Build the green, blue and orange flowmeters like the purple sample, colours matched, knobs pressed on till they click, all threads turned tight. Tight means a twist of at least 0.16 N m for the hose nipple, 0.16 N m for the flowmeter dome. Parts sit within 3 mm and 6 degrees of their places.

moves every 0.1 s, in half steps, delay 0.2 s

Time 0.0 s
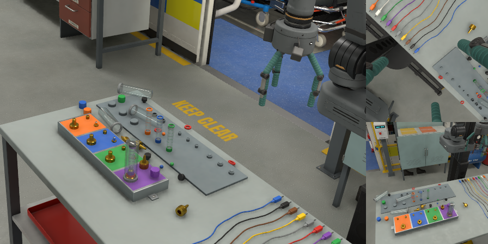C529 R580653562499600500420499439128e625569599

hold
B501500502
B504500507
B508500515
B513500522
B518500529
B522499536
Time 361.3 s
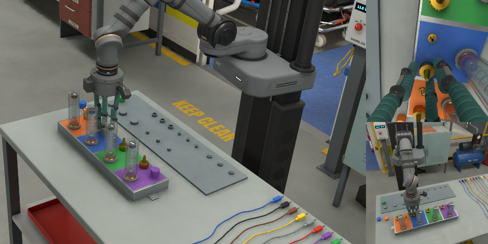C529 R463729637499600500520501402033e500617663

R500500500500386500500
R500500500501388498500
R500500500501388498500
R500502500501388498500
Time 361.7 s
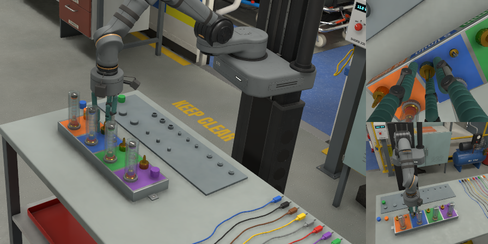C529 R463729638499600501588501452033e499617664

R500500500500388500500
R500500500498388499500
R500500500501392498500
R500500500501426498500
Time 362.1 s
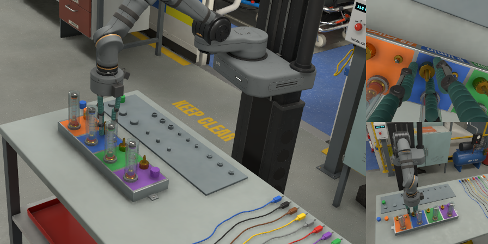C529 R463729638499600500593501536033e499618666

R501500498500462500486
R500500500500484500500
hold
hold
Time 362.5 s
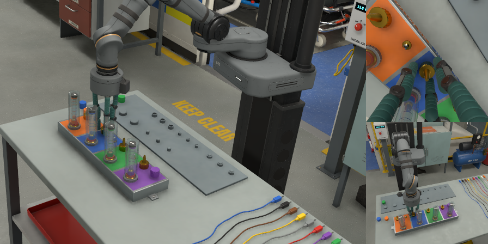C529 R463729638499600500574500568029e498618666

hold
hold
hold
R499500502500500500490
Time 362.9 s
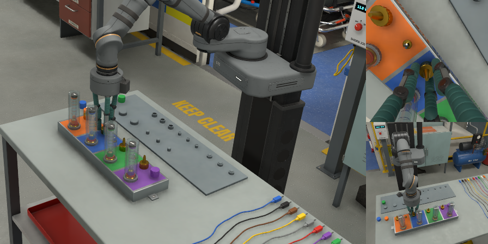C529 R463729637499600500574500568026e498618666

R499500502500508500500
R499500502500550500500
R499500502500594500500
R499500502500610500500
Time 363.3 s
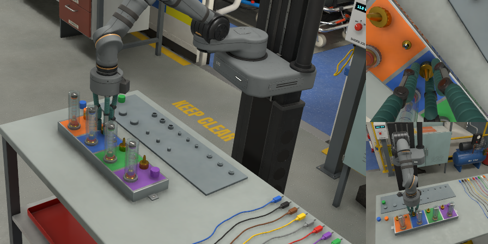C529 R463729637499600500584501555025e498618666

R499500502500614500500
R499500502500616500500
R500500500500616500500
R502500501502614501500
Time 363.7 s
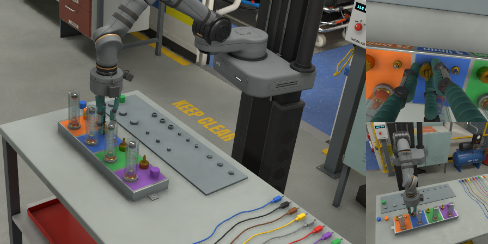C529 R463729637500600500596500472025e499618665

R502500501501616503500
R502500501499616502500
R502500501500616500500
R502500501500616500500
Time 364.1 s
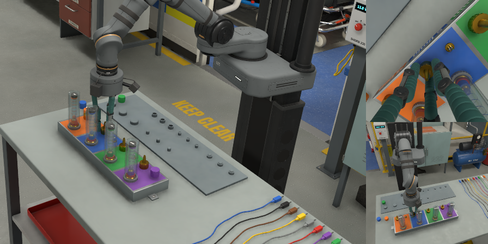C529 R463729637499600500540501408025e500617663

R502500501500616500500
R502500501500614500500
R502500501499614502500
R502500501499616502500
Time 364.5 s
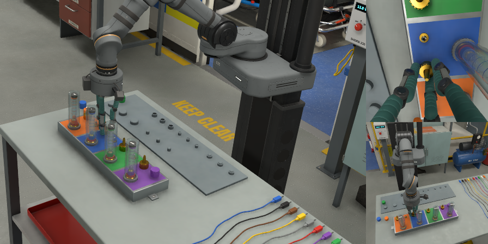C529 R463730638499600500454500411025e501618662

R500500500499614502500
R500500500499614502500
R500500500499614502500
R500500500501616503500
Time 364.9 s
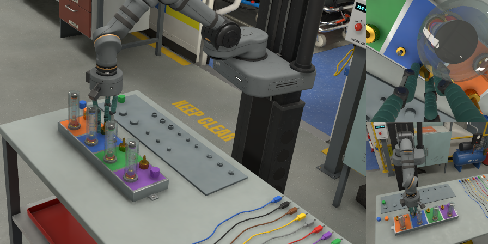C529 R463730638500600500402500478025e502618660

R500500500501616503500
R500500500501614503500
R500500500501606503500
R500500500501566503500
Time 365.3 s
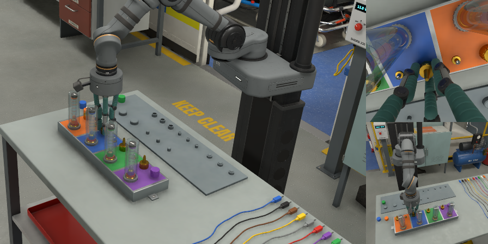C529 R463730638500600500421500562025e504619659

hold
hold
R500500500502500501500
hold
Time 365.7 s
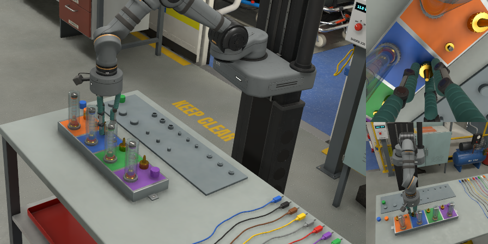C529 R463730638500600500443500582025e504620659

hold
R500500500502500501510
R500500500502500501508
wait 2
R500500500500492500500
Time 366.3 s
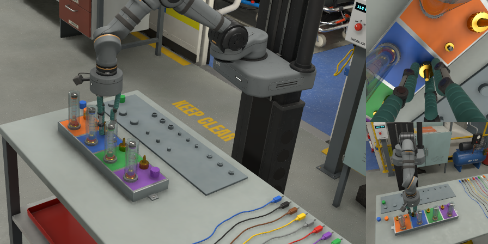C529 R463730638500600500443500582032e504620659

R500500500500452500500
R500500500500410500500
R500500500500390500500
R500500500500386500500
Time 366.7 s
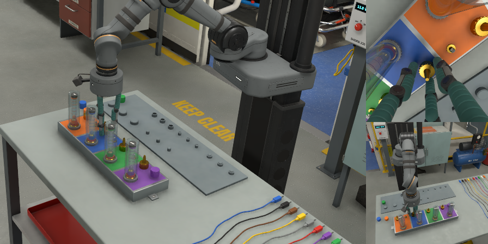C529 R463730638499600500424499565033e504619659

R500498500500388500500
R500498500501388498500
R499500502501388498500
R499502502499388497500
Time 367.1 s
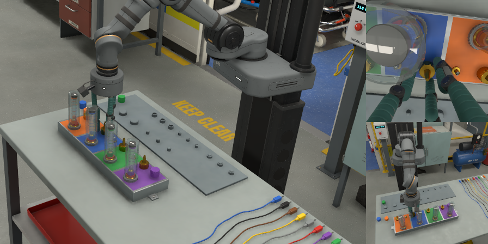C529 R463729637499600501401499484033e502618660

R500500500498386499500
R500500500498386499500
R500500500501388498500
R500500500501388498500
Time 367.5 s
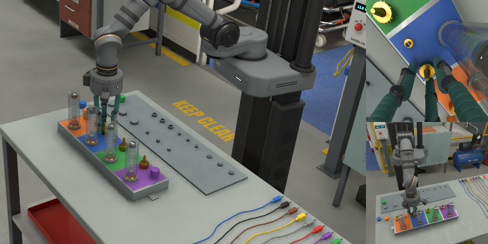C529 R463730638499600500448499415033e501617662

R500500500500386500500
R500500500500386500500
R500500500501388498500
R500500500501386498500
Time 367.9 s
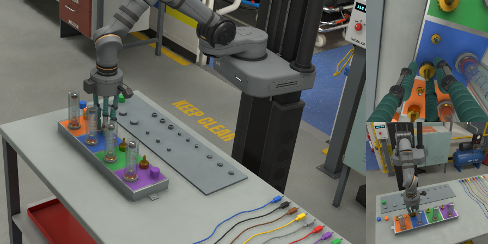C529 R463730638499600500531501405033e500617663

R500500500499386497500
R500500500499388497500
R499500502500388500500
R500500500500386500500
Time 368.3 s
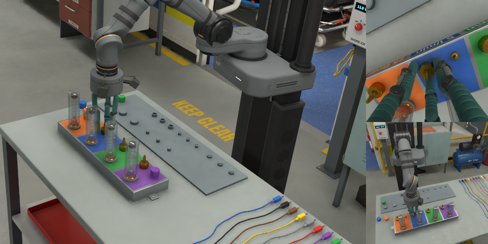C529 R463729638499600500593501462033e499618665

R500500500501386498500
R500500500501394498500
R500500500500426500500
R500500500500462500486
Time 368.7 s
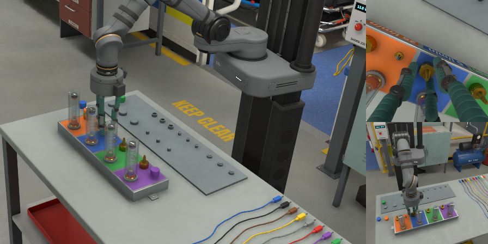C529 R463730638499600500589500546033e498618666

R500500500500486500500
hold
R500500500500500500500
hold
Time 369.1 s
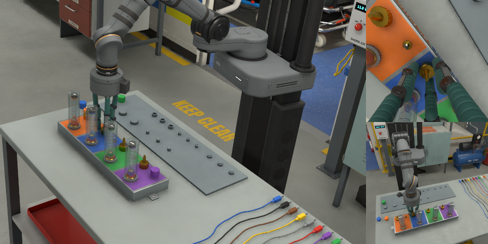C529 R463730637499600500573500568026e498618666

hold
R499500502500500500490
hold
R499500502500508500500
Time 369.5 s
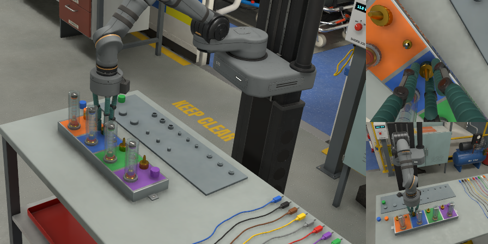C529 R463730637499600500573500568025e498618667

R499500502500550500500
R499500502500594500500
R500500500500612500500
R500500500502614501500
